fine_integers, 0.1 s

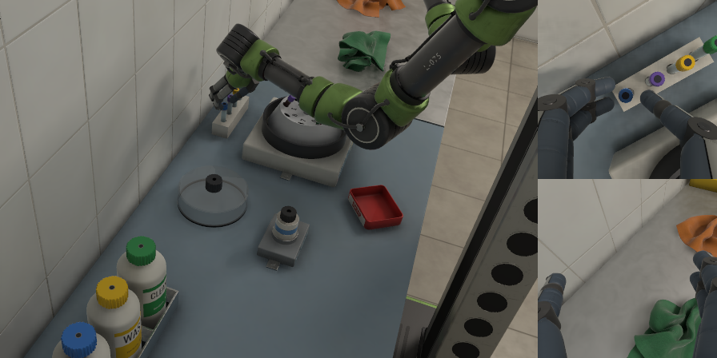R 453 -606 257, 60 -60 -54, -72 -69 -4, 126, tips 0 -75 146, 12 74 147, -12 74 147. L 594 -69 99, 41 -17 -89, -56 -82 -10, 26, tips 0 22 146, 12 -21 146, -12 -21 146. Base. Camera 173 1145 973, 18 -74 -65, -94 -32 11
45280,-60587,25658,22749,-10096,12736,12610,0,-7483,14560,1152,7361,14675,-1151,7361,14675,59439,-6854,9923,28735,-9276,7123,2580,0,2212,14552,1151,-2078,14611,-1152,-2078,14611,0,0,0

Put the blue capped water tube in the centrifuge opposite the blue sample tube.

45271,-60612,25672,22736,-10092,12755,12610,0,-7483,14560,1151,7361,14675,-1152,7361,14675,59548,-6851,8434,28723,-9279,7147,2603,0,2221,14497,1152,-2113,14621,-1151,-2113,14621,1,0,0
